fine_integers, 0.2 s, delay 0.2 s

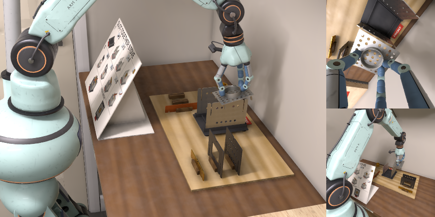R 570 -158 1024, 20 -6 -98, 98 -7 20, 37, tips 0 -57 149, 9 8 147, -9 7 147. Base. Camera -74 -1288 1697, 28 81 -51, 95 -32 1
57031,-15837,102380,21634,20132,1527,3718,0,-5733,14863,871,763,14716,-855,669,14708,0,0,0

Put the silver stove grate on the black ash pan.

54947,-7696,102732,23097,21131,-33,2240,0,-4810,14869,698,251,14536,-667,102,14522,-1,3,0
